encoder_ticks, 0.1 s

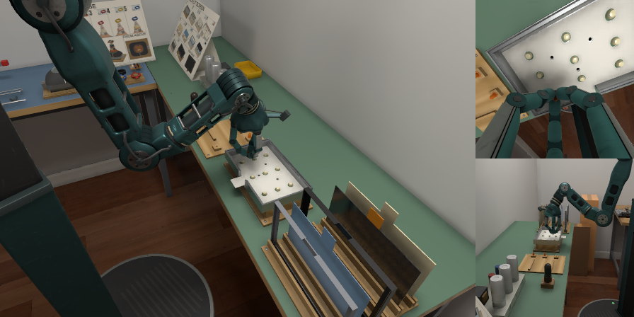R joints 36 7 122 30 -98 144, 396 -156 90, 1 1 -100, -97 -24 -1, 4, tips 0 -9 152, 9 5 152, -9 5 152. Torso joints 674. Base. Camera -116 -620 643, 54 54 -64, 70 -71 -1
2452,2123,3432,2392,933,3682,4,0,-9,152,9,5,152,-9,5,152,674,0,0,2048

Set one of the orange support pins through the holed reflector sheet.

2517,2134,3382,2394,959,3645,14,0,11,139,-16,-9,132,15,-8,133,674,0,0,2048
